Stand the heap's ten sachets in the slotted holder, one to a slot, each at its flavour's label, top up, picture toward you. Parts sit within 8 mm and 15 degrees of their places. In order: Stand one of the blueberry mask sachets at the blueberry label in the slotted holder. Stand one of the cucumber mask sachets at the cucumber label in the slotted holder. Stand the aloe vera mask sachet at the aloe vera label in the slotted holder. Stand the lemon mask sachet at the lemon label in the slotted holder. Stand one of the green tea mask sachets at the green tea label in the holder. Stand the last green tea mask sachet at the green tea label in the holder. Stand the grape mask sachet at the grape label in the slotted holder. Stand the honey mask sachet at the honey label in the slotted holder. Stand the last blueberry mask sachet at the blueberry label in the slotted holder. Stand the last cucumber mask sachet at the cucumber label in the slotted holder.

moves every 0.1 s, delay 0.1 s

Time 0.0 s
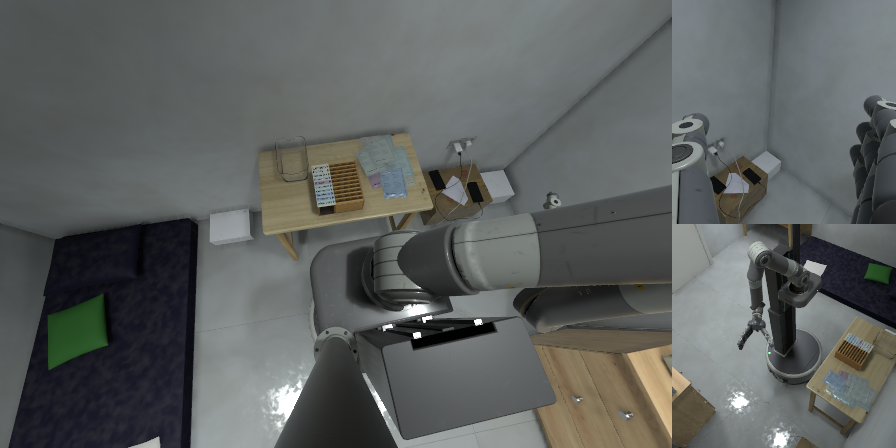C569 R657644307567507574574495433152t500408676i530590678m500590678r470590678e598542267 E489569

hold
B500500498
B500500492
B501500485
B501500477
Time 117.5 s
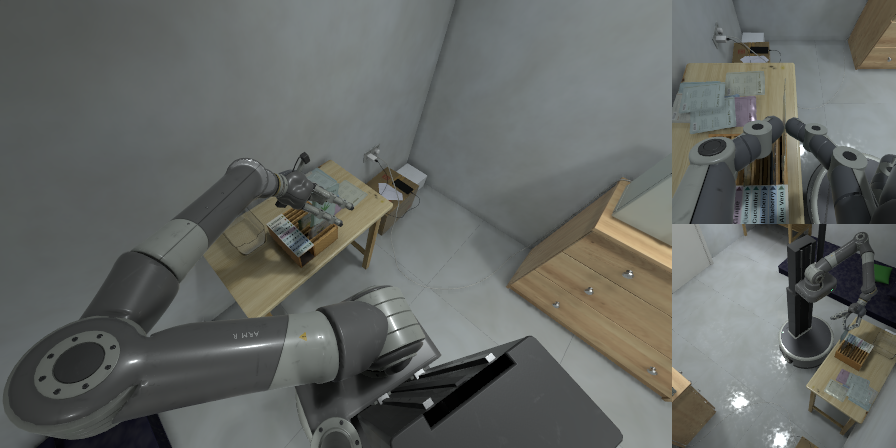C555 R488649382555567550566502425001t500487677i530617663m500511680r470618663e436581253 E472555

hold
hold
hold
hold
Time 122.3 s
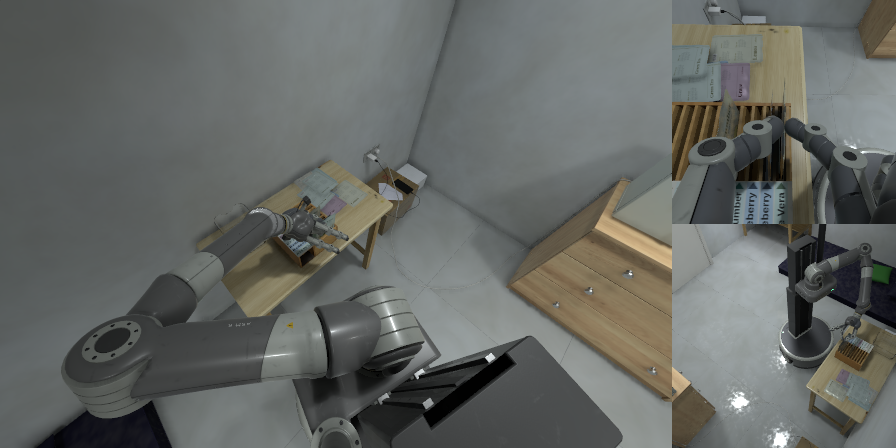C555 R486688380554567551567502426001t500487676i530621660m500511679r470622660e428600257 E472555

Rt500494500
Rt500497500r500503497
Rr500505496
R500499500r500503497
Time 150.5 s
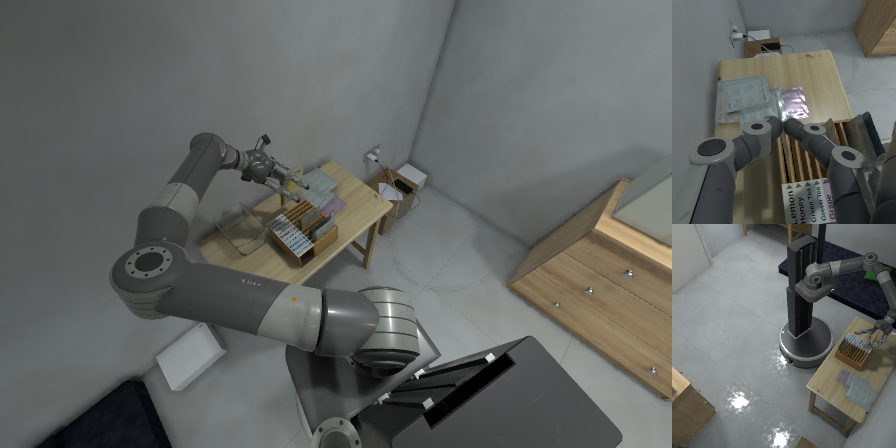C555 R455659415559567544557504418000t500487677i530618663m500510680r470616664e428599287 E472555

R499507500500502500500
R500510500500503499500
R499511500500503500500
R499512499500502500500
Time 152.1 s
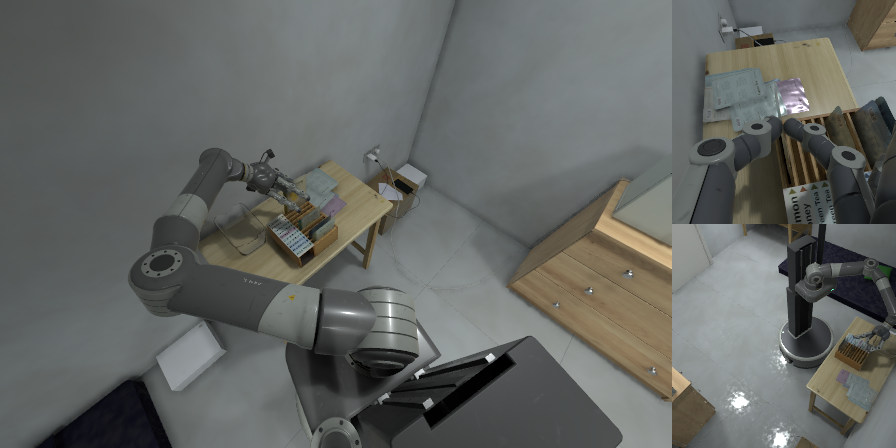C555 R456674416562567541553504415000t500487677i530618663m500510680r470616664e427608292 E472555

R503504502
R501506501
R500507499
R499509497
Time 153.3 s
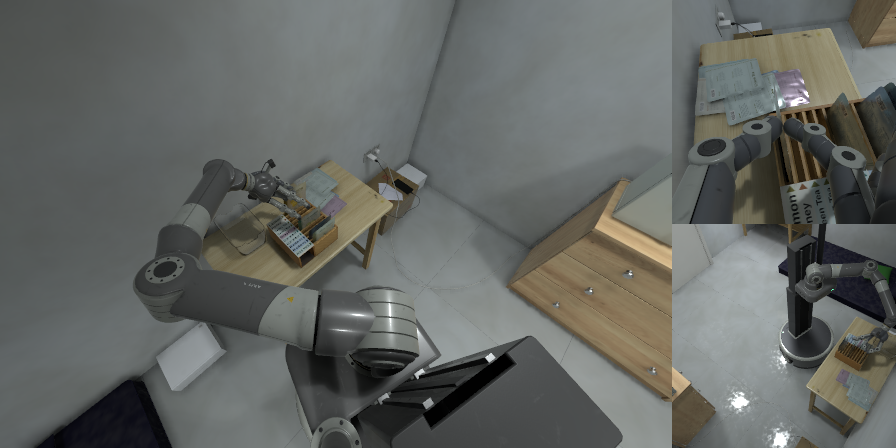C555 R455682414562567541553504415000t500487677i530618663m500510680r470616664e426613290 E472555

hold
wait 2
Rt500504498i500503497r500503497
R500500500t500501499i500504496m500497498
Rt500497499i500505496m500504499
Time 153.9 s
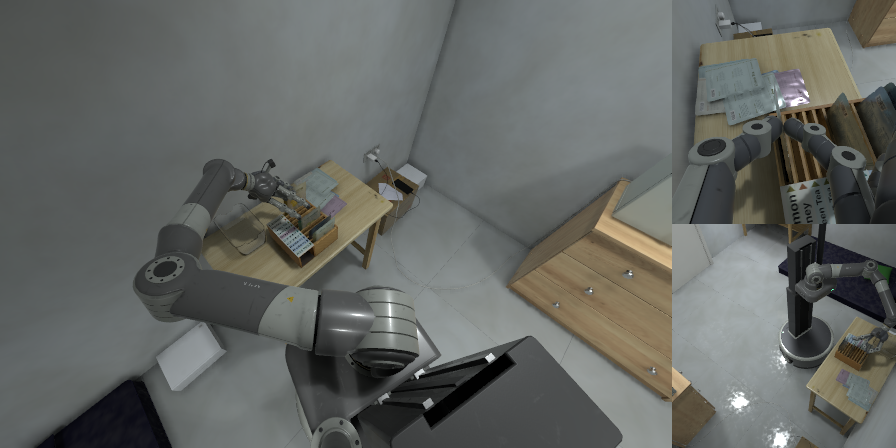C555 R455682414562567541553504415000t500487677i530618663m500510680r470615665e426613290 E472555

Rt500494499i500507494m500508499r500505496
Rt500493499m500509499
Rt500495500
Rt500498500i500503497m500502500r500505496
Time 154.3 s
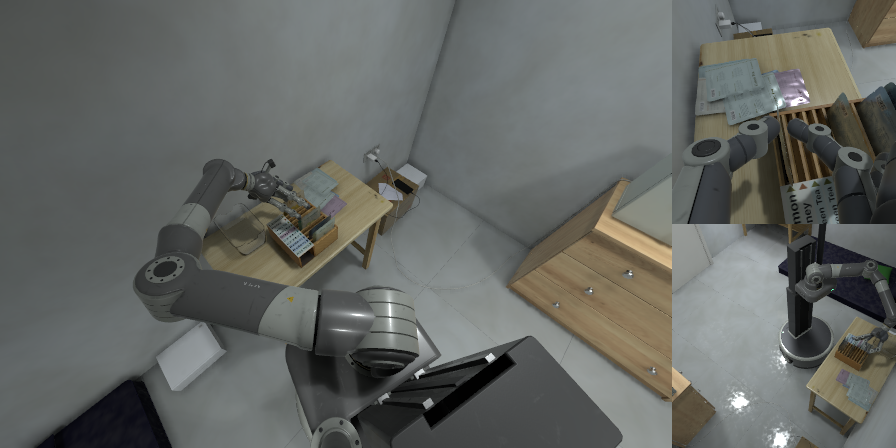C555 R455682414562567541553504415012t500482676i530622659m500516678r470616664e426613290 E472555

Rr500505496
R500497500r500505496
R500484500i500504497r500505495
R500474500r500504496
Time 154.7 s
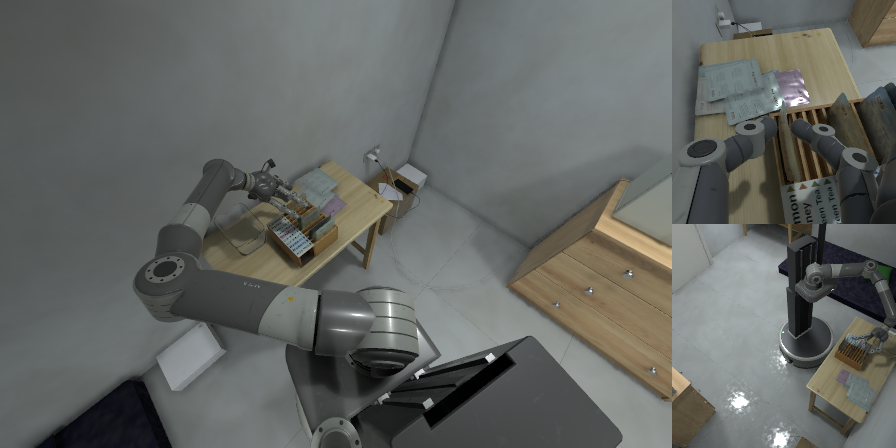C555 R455681414562567541553504415014t500480676i530622660m500517678r470621660e426611289 E472555

R501482500i500503497r500504496
R501495500i500501499
hold
R500500500
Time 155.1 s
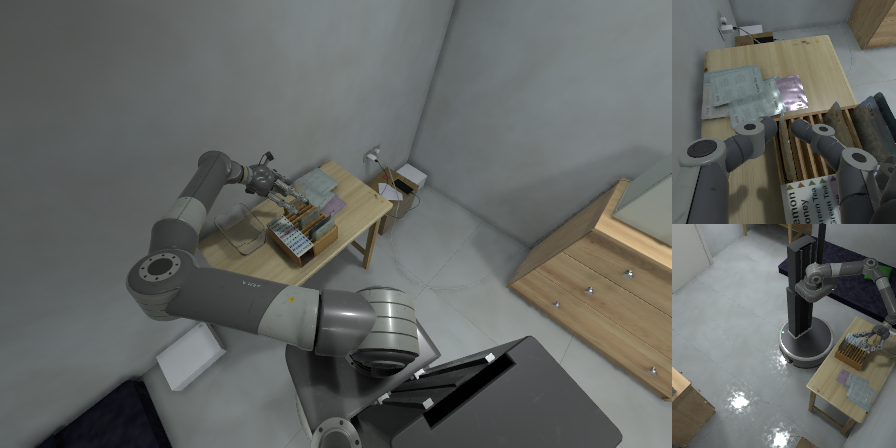C555 R455674414562567541553504415014t500480676i530625656m500517678r470621660e427609289 E472555

Rt500499500i500499501m500501500
Rt500488505i500494505m500512504r500499501
Rt500465508i500483513m500531506r500488509
Rt500443504i500474517m500555504r500477514
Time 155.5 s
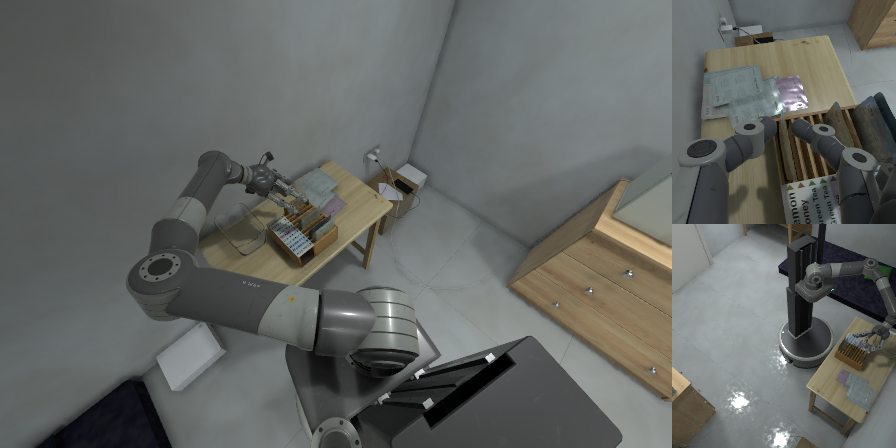C555 R455674414562567541553504415024t500476678i530622659m500523680r470620661e426609289 E472555

Rt500437496i500472516m500554499r500478513
Rt500455493i500480511m500543495r500481510
Ri500489505m500525493r500489505
Rt500488496
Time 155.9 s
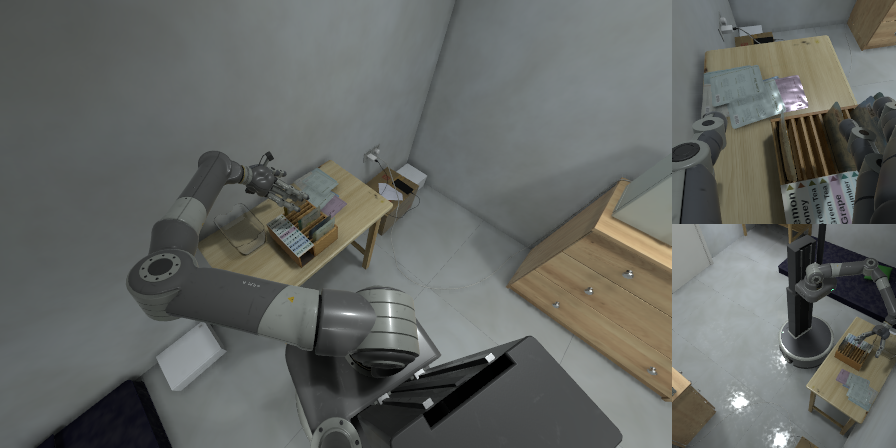C555 R455674414562567541553504415144t500415679i530594677m500582681r470596676e426609289 E472555

hold
R501500503499499501500t500502498i500495500m500497499r500494500
R504499513496494504500t500511499i500488500m500488500r500487500
R509499523493488507500i500488500m500488500r500488500
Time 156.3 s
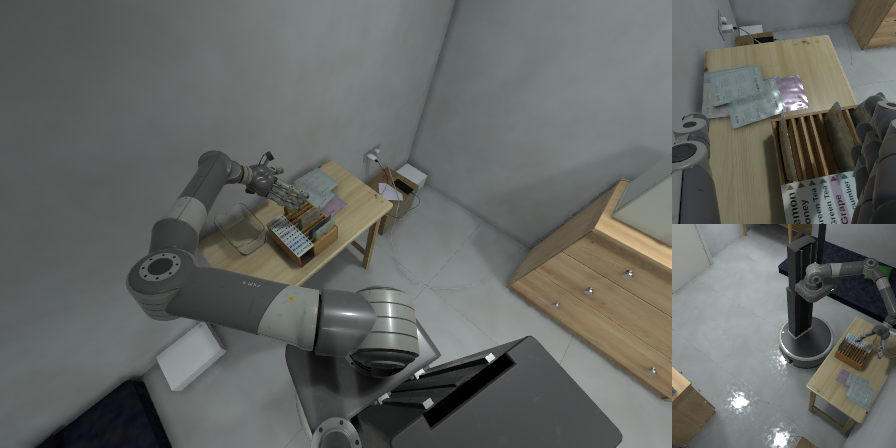C555 R455674415560568542554503416152t500410677i530588678m500587678r470588678e427606292 E472555

R511499527493485509500t500509499i500489500m500489500r500489500e514457524
R510499527494484509500t500508500i500489500m500489500r500489500
R509500525494483509500t500507500i500489500m500488500r500488500
R509502523495483508500t500507500i500489500m500489500r500489500
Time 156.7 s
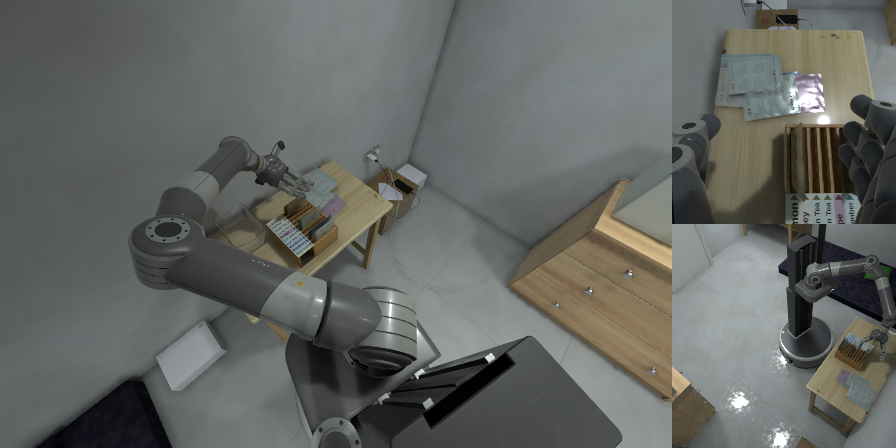C555 R459675427542579545571502430126t500422676i530572678m500572678r470572678e434588303 E472555

R509503522496482507500t500507500i500489500m500489500r500489500
R507504520497482507500t500507499i500489500m500488500r500488500
R507504519497482507500t500508499i500489500m500488500r500488500
R507505517498482506500t500509499i500488500m500488500r500488500
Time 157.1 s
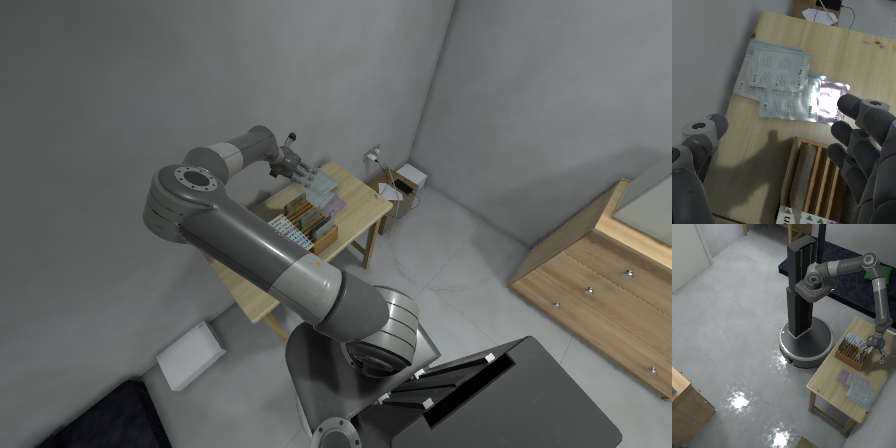C555 R462677436521585548587506451104t500430676i530559678m500558678r470559678e448573316 E472555

R506505516499483505500t500510500i500488500m500488500r500488500
R505505514499484505500t500510500i500488500m500488500r500488500
R505505513500485505500t500511500i500488500m500488500r500488500
R505505512500485504500t500511500i500488500m500488500r500488500
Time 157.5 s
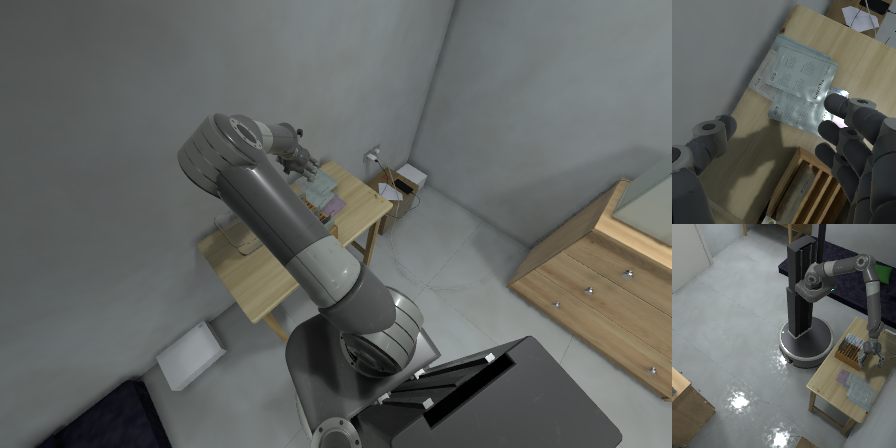C555 R464679443503587549596511473080t500440676i530545678m500544678r470545678e465563329 E472555

R504506512500485504500t500511500i500488500m500488500r500488500
R504506512501486504500t500512500i500488500m500488500r500488500
R505506511501487504500t500512500i500489500m500495500r500490500
R504506510501487503500t500512500i500494500m500495500r500495500
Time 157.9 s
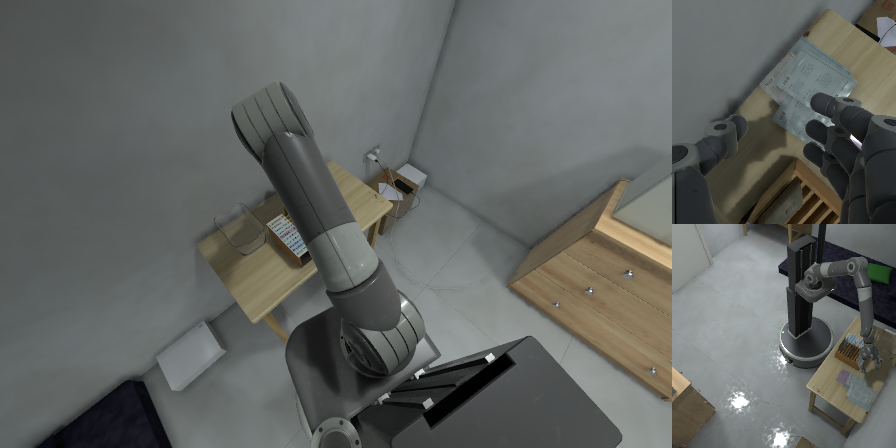C555 R465682448489586549599516494054t500453676i530532678m500530678r470531678e483559340 E472555

R504507510502487503500t500512500i500496500m500496500r500496500
R504508511503486503500t500512500i500498500
R504508511503486503500t500508500i500499500m500499500r500499500
R504509510503487504500t500501500i500498500m500498500r500499500
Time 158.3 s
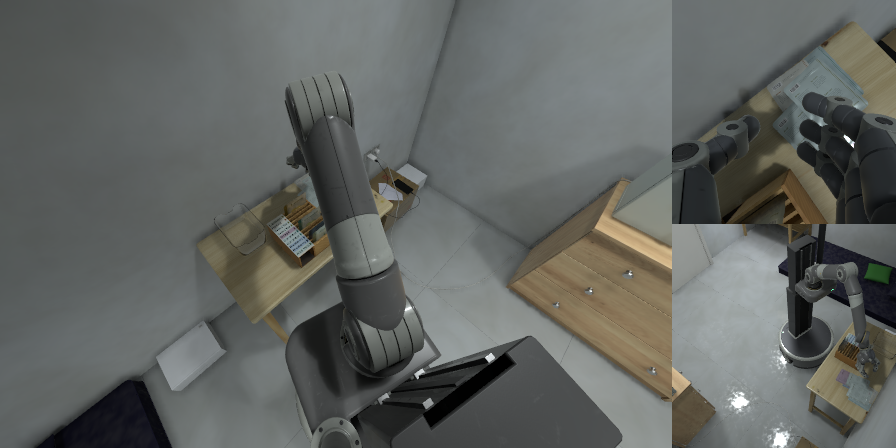C555 R467685453476584548597519515037t500466676i530526678m500526678r470526678e501561349 E472555

R503509511504487504500t500504500i500499500m500499500
R505509511504486503500t500502500
R505510512505486503500
R504511512506486503500
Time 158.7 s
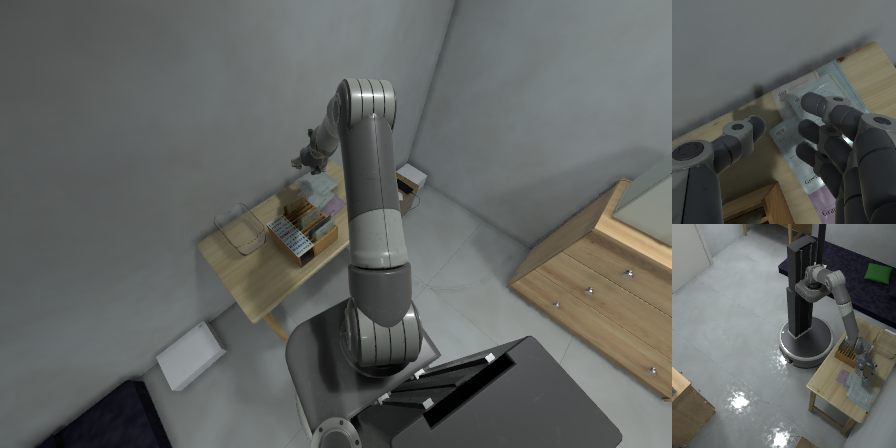C555 R468689458464581547591521535033t500469676i530525678m500525678r470525678e520568357 E472555

R505512513508486503500t500501500
R505512513509485503500t500503500m500501500
R506513514510485502500
R505514515511485502500
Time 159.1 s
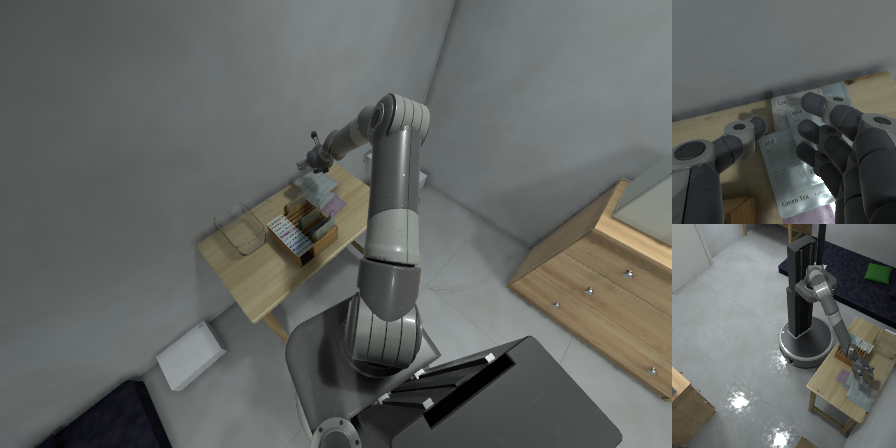C555 R470694464451574547581518556031t500471676i530525678m500525678r470525678e538582363 E472555

R505514515511485502500
R506514515512486501500
R505514515513486500500
R504514513512487500500
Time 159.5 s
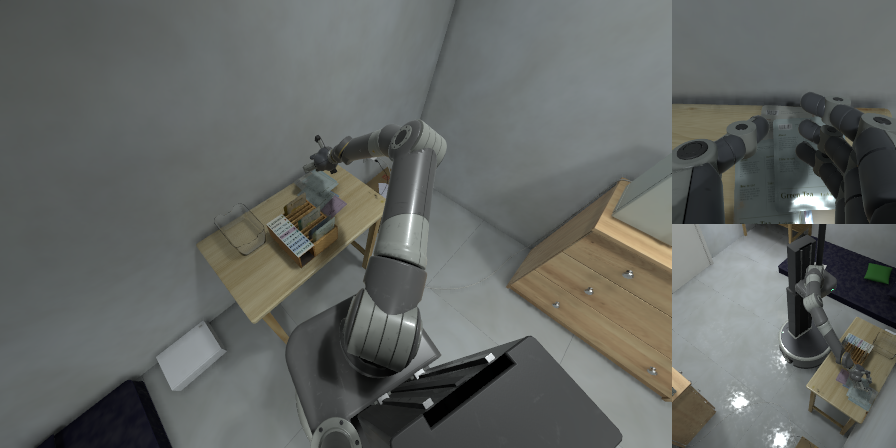C555 R472700471440565547566507575031t500472676i530525678m500526678r470525678e550600366 E472555

R503509507507493501500
R502503502
R500499500501500500500
hold
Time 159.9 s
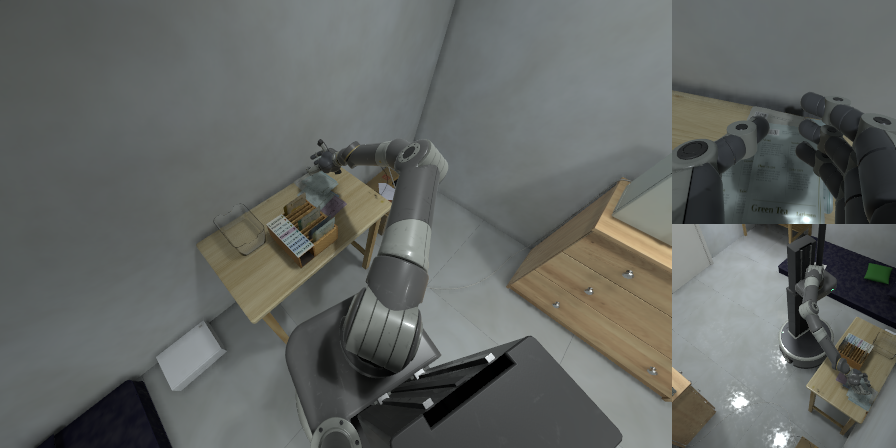C555 R473703474436561547559500581030t500472676i530525678m500526678r470525678e553607366 E472555

R500503501
R500515507500503500500
R500526514500506500500
R500530515500506501500
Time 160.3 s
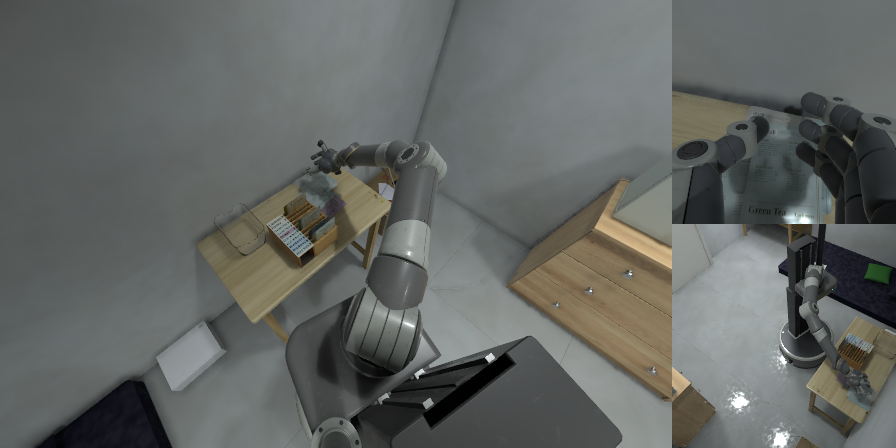C555 R473707476437561548561500579030t500472676i530525678m500526678r470525678e550612368 E472555

R500527512500505501500
R500522508500504500500
R500517504
R501512502
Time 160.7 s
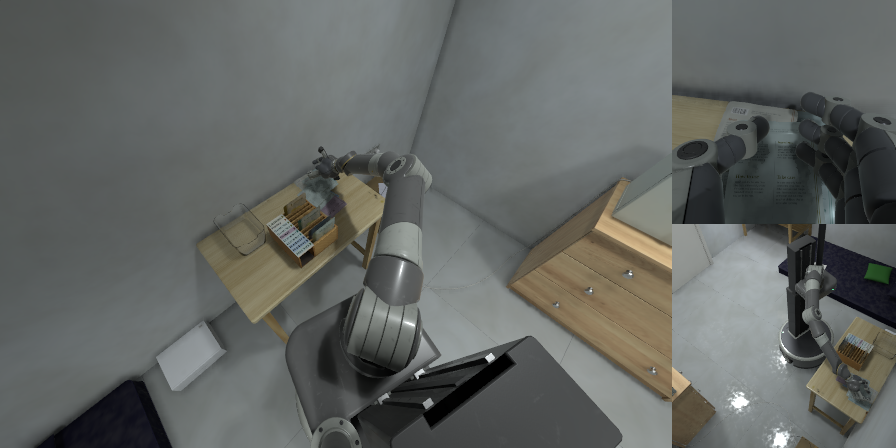C555 R473718481440561552566501575030t500472676i530525678m500526678r470525678e547622369 E472555

R500507500501501500500
R499504500
R500503500
R501503500
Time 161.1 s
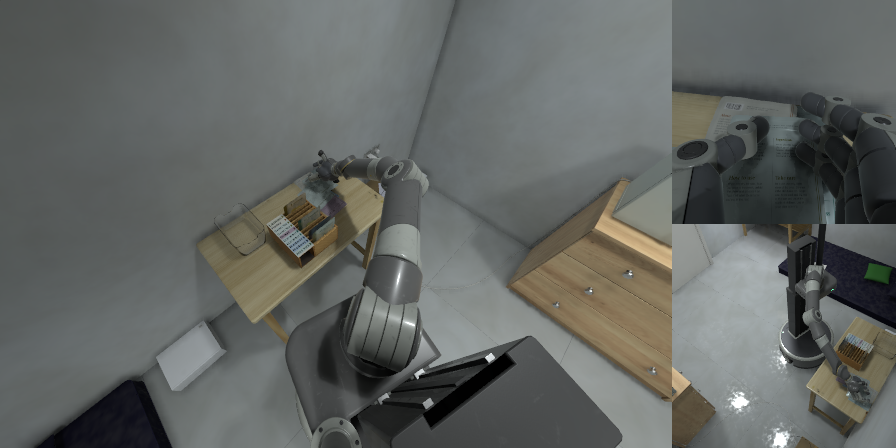C555 R473721481441560553567500575030t500472676i530525678m500526678r470525678e547625369 E472555

hold
R500501500
R501501499
R504501497
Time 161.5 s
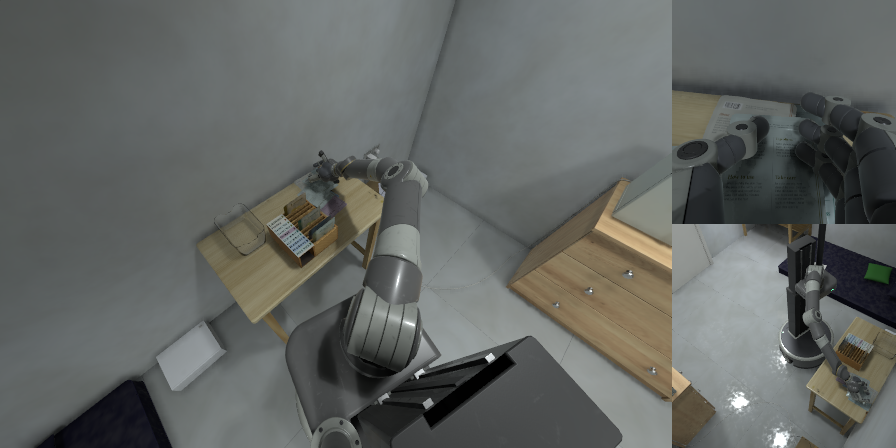C555 R473722481441560553567500575030t500472676i530525678m500526678r470525678e547625369 E472555

R507501496r500501500
R510500495
R509500494
R505500496
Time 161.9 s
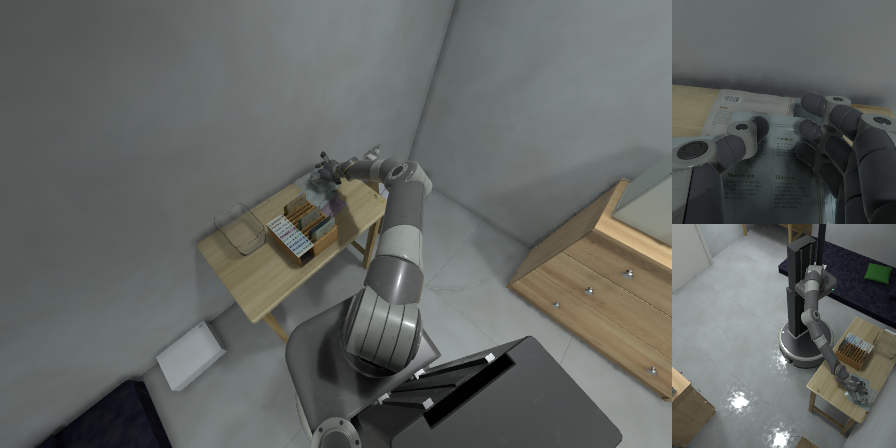C555 R477722479441560553567500574030t500472676i530525678m500526678r470526678e551624367 E472555

R501500499499499500500
R499500500
hold
Rr500499500
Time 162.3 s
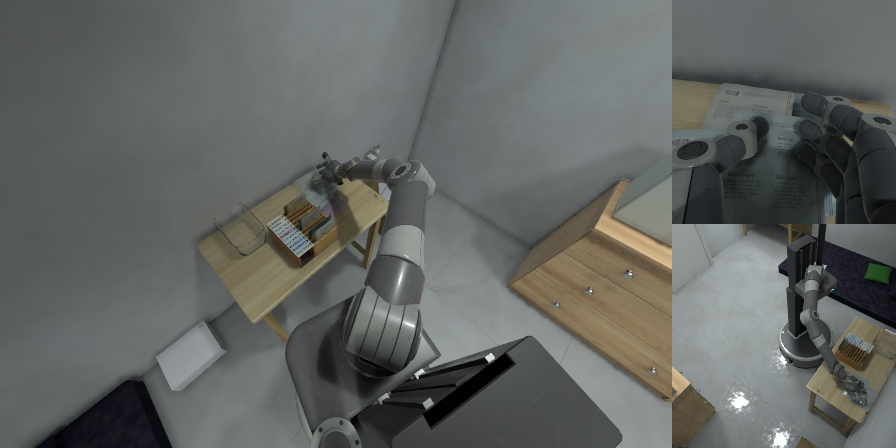C555 R477722478440561552566500575030t500472676i530525678m500526678r470526678e551624368 E472555

R501500499
R505500497
R509500495
R511500494
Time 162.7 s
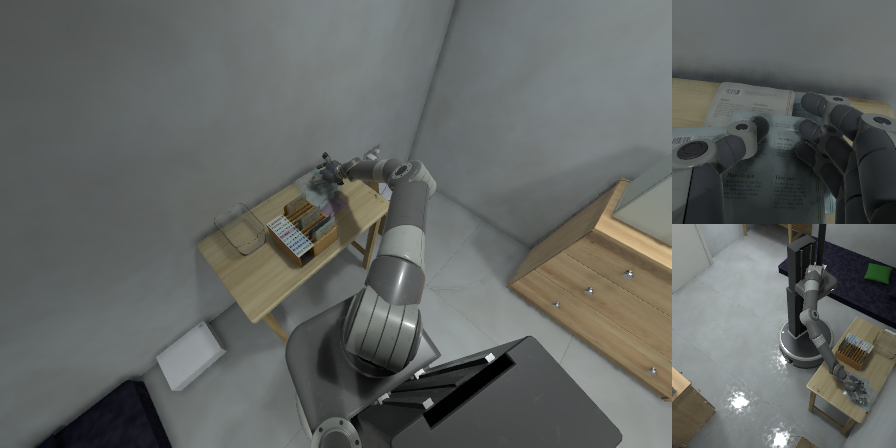C555 R479722477440561552566500575030t500472676i530525678m500526678r470526678e553623367 E472555

R511500494
R510499493500500499500
R510499493
R510500493r500500499
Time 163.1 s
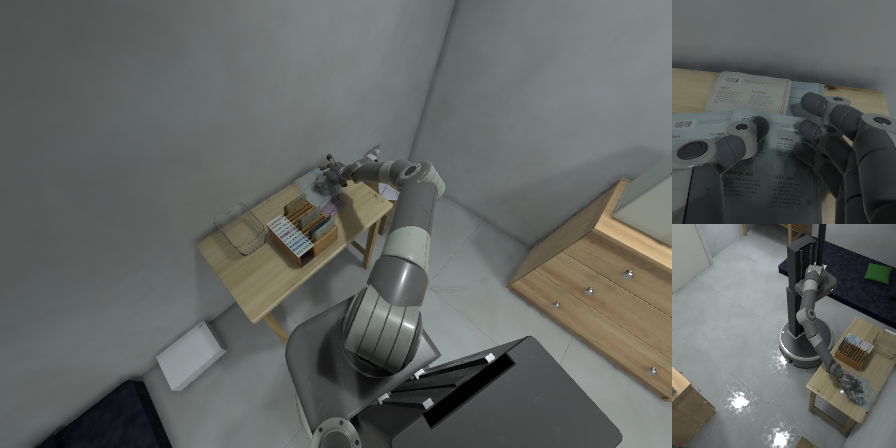C555 R484722475441561553566500575030t500472676i530525678m500526678r470525678e558622365 E472555

R510501493
R511500494r500501500
R510500494499499500500r500500501
R511500493
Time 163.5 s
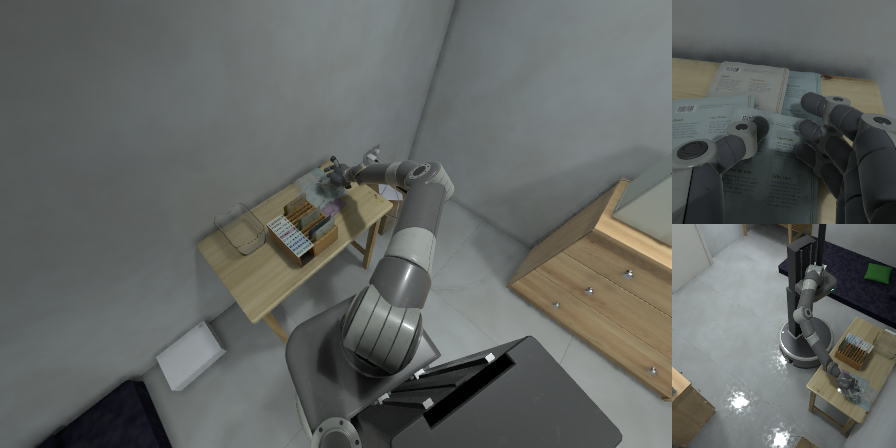C555 R488722472441561552566500575030t500472676i530525678m500526678r470526678e563621363 E472555

R511500493
R510500494
R509501494
R507503495
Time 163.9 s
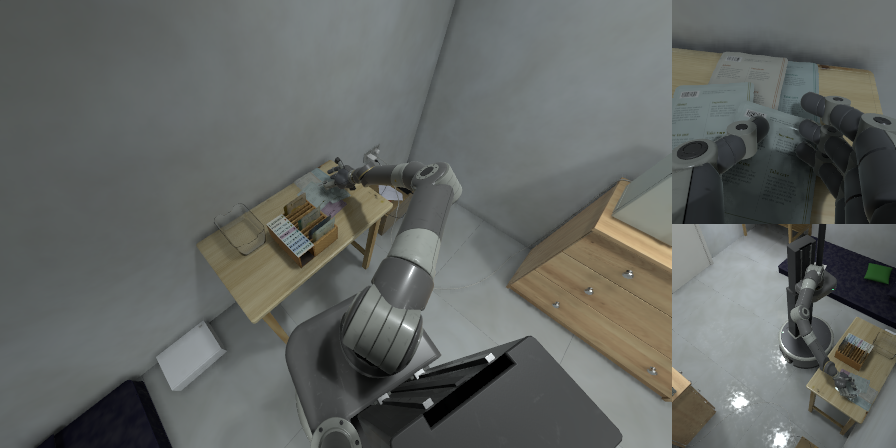C555 R493722469441562552566500575030t500472676i530525678m500526678r470525678e567620361 E472555

R506504496
R507503495
R510501494
R515501491500499499500
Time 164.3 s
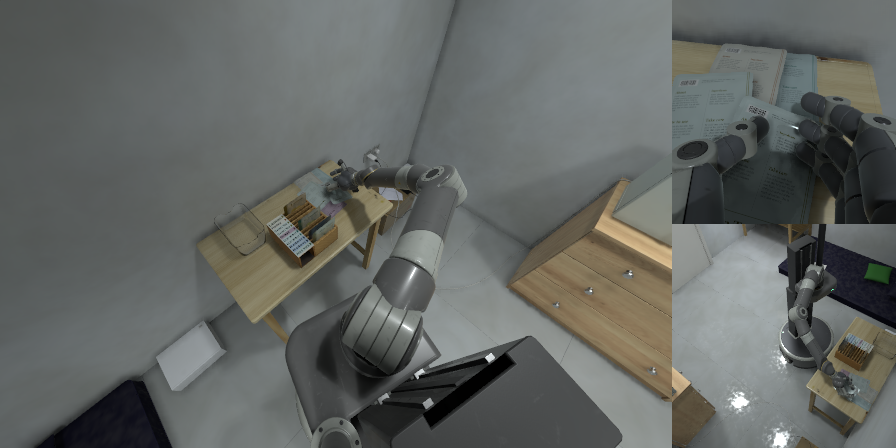C555 R496723467441562552566500575030t500472676i530525678m500526678r470525678e570620359 E472555

R520501488
R524500484r500501499
R528500481499499500500
R529500480
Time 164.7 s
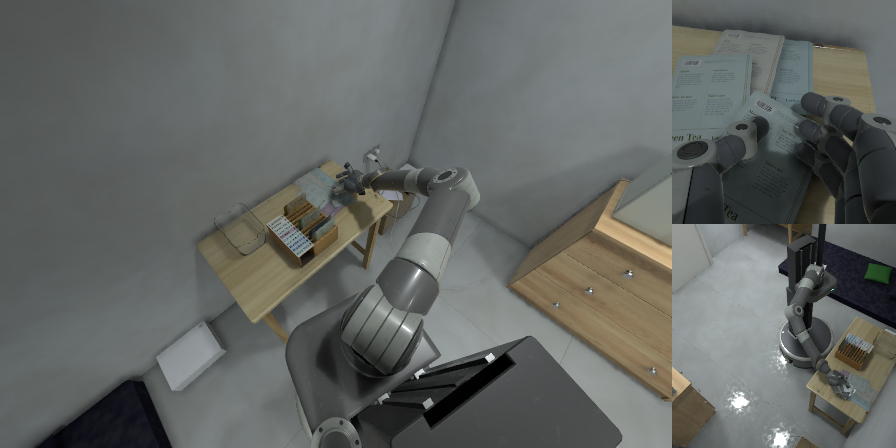C555 R506723461441562551565499576030t500472676i530525678m500526678r470525678e579618354 E472555

R529500480
R528500479499499500500r500500501
R527500478499499499500
R526500477
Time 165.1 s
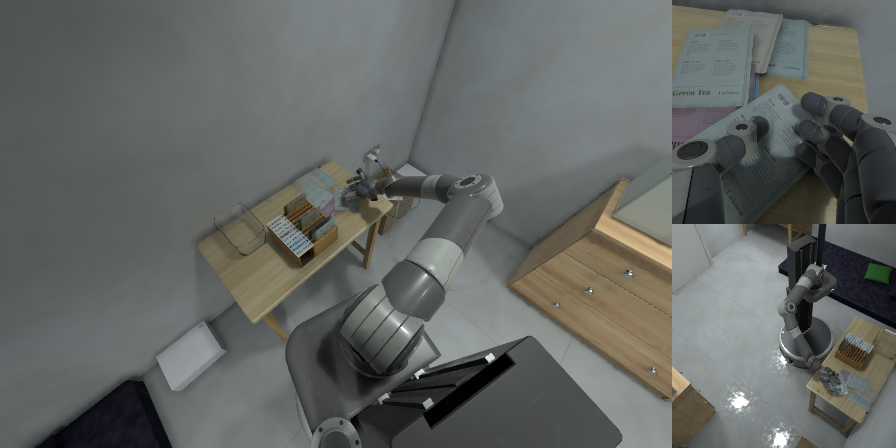C555 R518723452441563550564500577030t500472676i530525678m500526678r470526678e588616346 E472555

R526501475499499500500
R524501474499499500500
R521500472
R516500469499499499500
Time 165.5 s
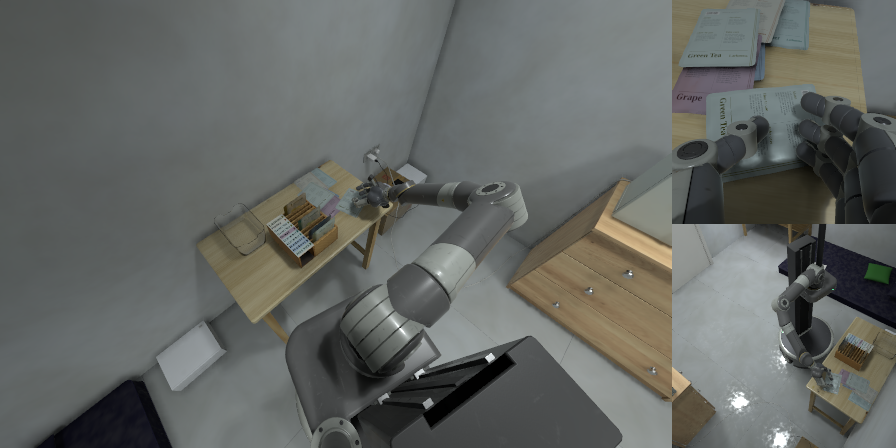C555 R529724441441564549564500577030t500472676i530525678m500526678r470526678e597613336 E472555

R512500467
R508500467499499500500
R506500467499499500500
R504500470
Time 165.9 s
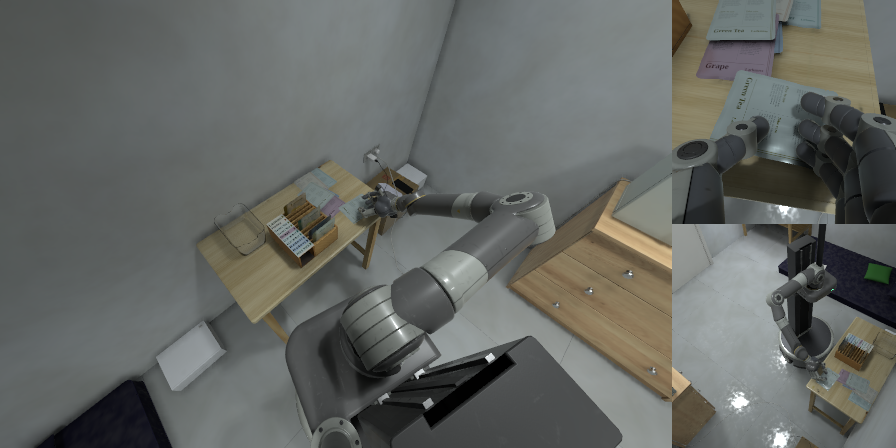C555 R535723426441565548563500577030t500472676i530525678m500526678r470526678e604610326 E472555

R503500475
R502500481499499500500
R501499487
R500495494
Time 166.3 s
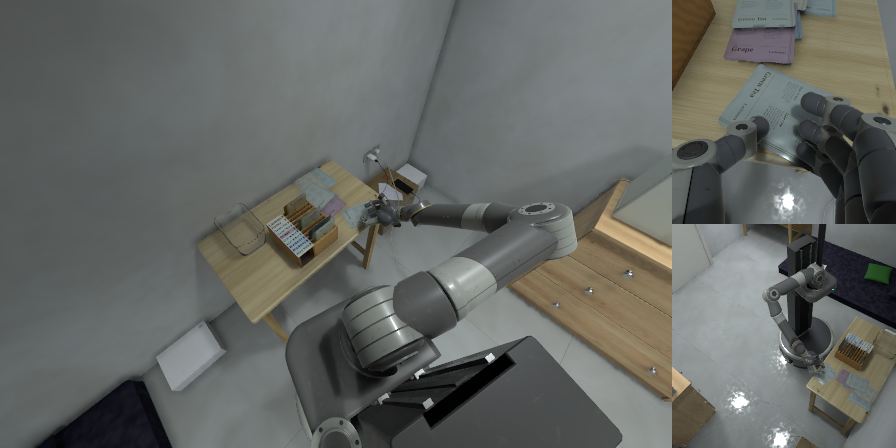C555 R536723416441565548563500578030t500472676i530525678m500526678r470526678e608609319 E472555

R497490501
R492490510
R485493516
R482494520
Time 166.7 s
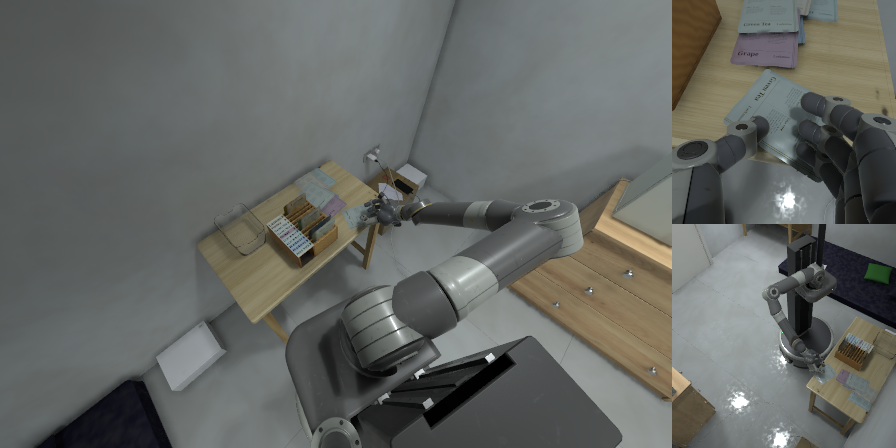C555 R534720418441565547563500578030t500472676i530525678m500526678r470526678e605606323 E472555

R483495520
R489497512
hold
hold
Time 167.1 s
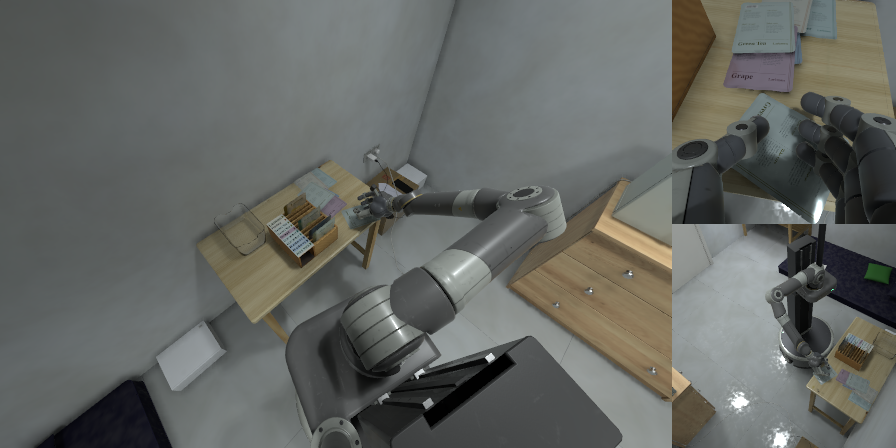C555 R528718424441566547562500578030t500472676i530525678m500526678r470526678e602605328 E472555

hold
R501503502501499500500
R503506505
R503508506500499501500
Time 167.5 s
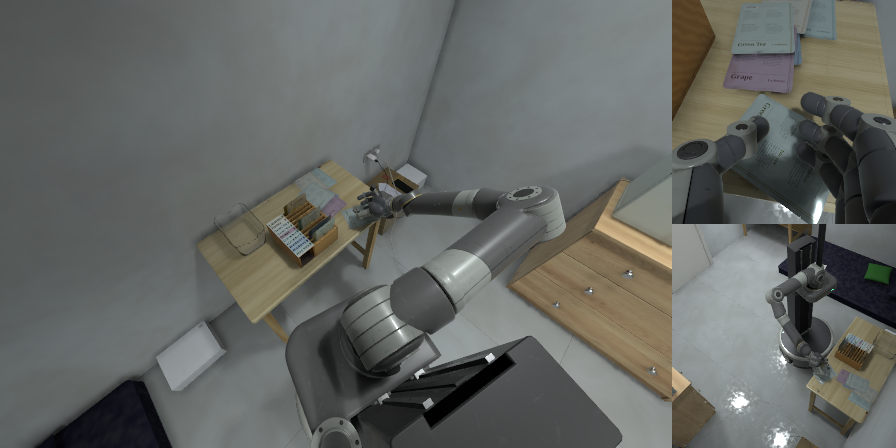C555 R528719425441565547562500579030t500472676i530525678m500526678r470526678e602607328 E472555

R502508506
R501507503500499500500
R501507501
R500505500
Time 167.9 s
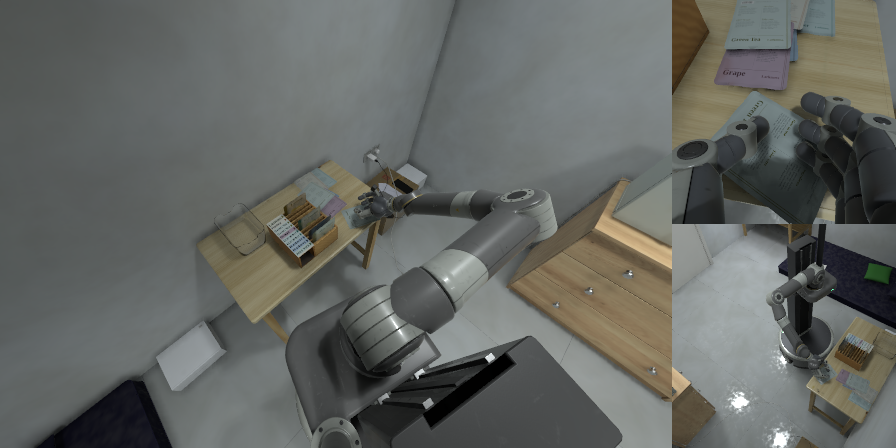C555 R529722427439565546561500579030t500472676i530525678m500526678r470526678e601610330 E472555

R500503499
R503501497
R506500494
R510500490500501500500
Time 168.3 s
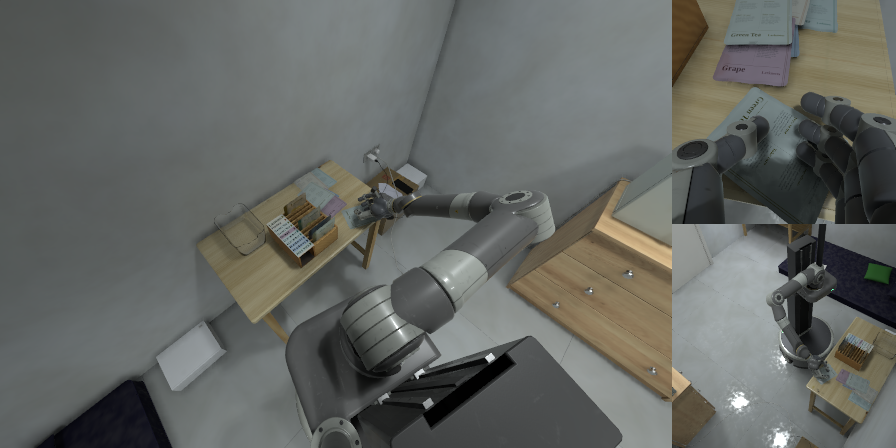C555 R530724426440565546561500579030t500472676i530525678m500526678r470526678e602610329 E472555

R512500487
R513500486
R513500486500501499500
R511500488
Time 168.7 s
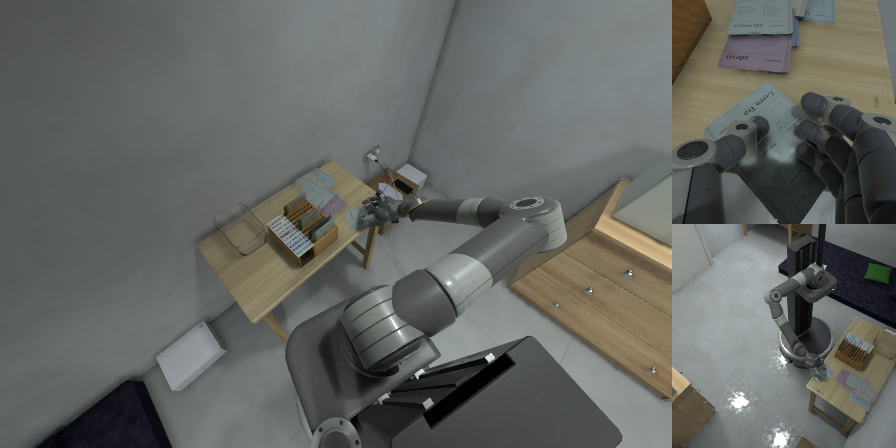C555 R535724420440565547562500579030t500472676i530525678m500526678r470526678e606609322 E472555

R508499491
R504493496
R501488499
R500491500
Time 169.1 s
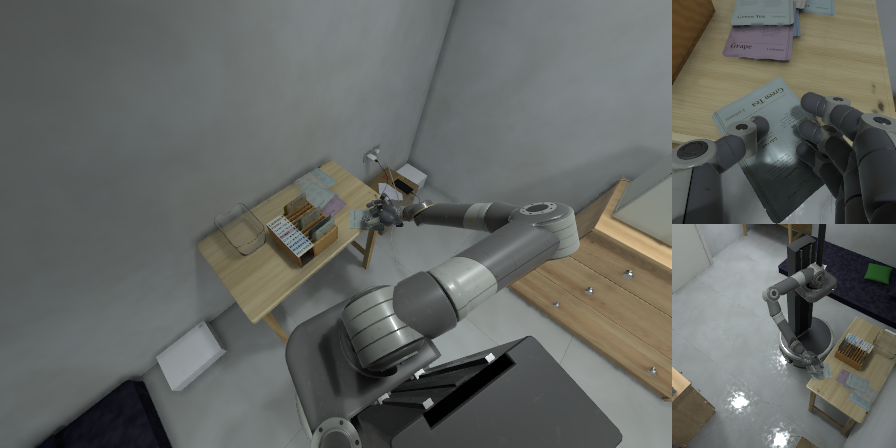C555 R538721417441565548562499578030t500472676i530525678m500526678r470526678e607606319 E472555

hold
hold
Ri500501500
Rt500492503i500514503m500509503r500514503
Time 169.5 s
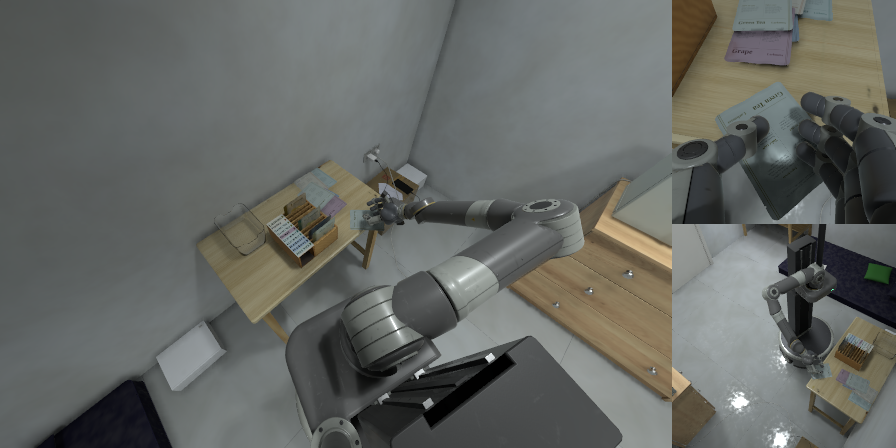C555 R538720417441565547562500578030t500472676i530525678m500526678r470526678e607606320 E472555

Rt500470507i500547504m500523505r500541504
Rt500449504i500579491m500546504r500575493
Rt500449500i500582477m500545501r500582478
Rt500460495i500556476m500541495r500561475
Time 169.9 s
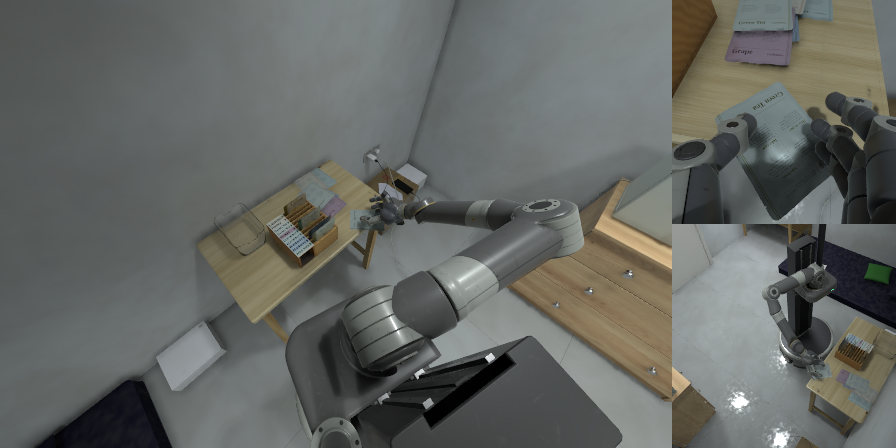C555 R538720417441565547562500578093t500441683i530582680m500557684r470578681e607606320 E472555

Rm500524494
Rt500488496i500510492m500514496r500512491
Rt500492497i500504496m500507498
R503500498499500501500t500499498m500498499
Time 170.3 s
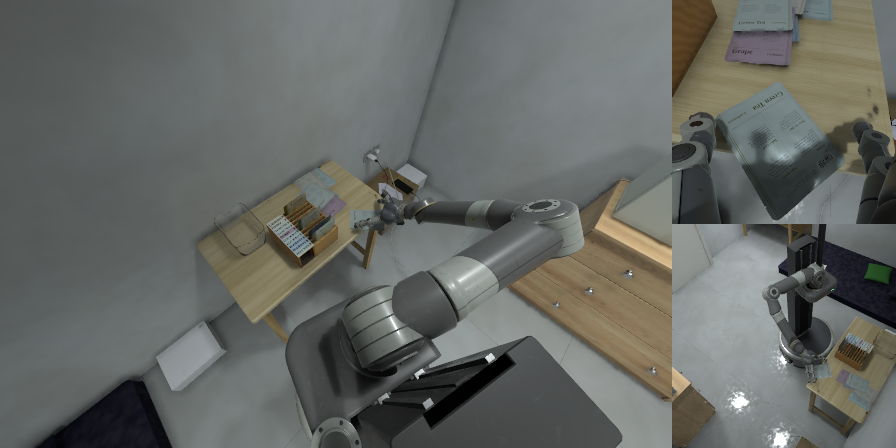C555 R538720417441565547562500578152t500411678i530622659m500589679r470624658e607606320 E472555

R515500488498502504500t500509499m500489500
R529501478497505508500t500510499
R536501472496506510500t500510499m500490500
R536502472496505510500t500508499m500490499
